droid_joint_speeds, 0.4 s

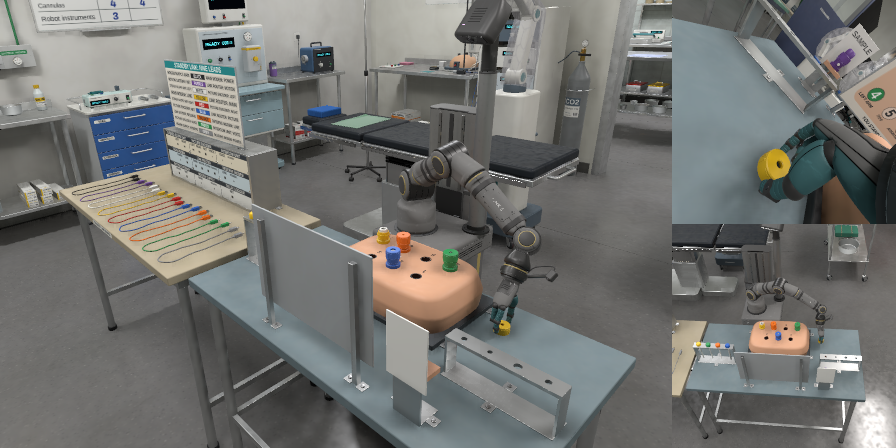R joints -60 50 19 77 -62 59 107, 310 485 20, 0 0 -100, 100 1 0, 27, tips 13 11 105, 13 66 105, 6 36 62. Torso joints 472. Base. Camera 1272 984 757, -60 -69 -40, -74 67 -4

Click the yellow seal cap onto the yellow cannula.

[0.00, 0.00, 0.00, 0.00, 0.00, 0.00, 0.00, 0.91, 0.002, 0.016, -0.002, 0.002, -0.019, -0.002, 0.000, 0.000, 0.000, 0.000, 0.000, 0.000, 0.000]
